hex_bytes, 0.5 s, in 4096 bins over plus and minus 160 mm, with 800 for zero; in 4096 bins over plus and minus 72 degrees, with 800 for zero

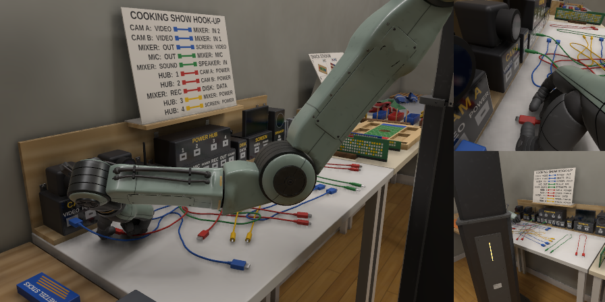R -257 421 796, -37 87 33, 65 0 76, 11, tips 22 35 129, 23 78 130, 8 52 89, -13 48 79. Base. Camera 426, 0 27 96, 100 1 0

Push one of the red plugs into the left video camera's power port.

7DE8097D28417B9765E87800800800800800800800800800800800800800800800
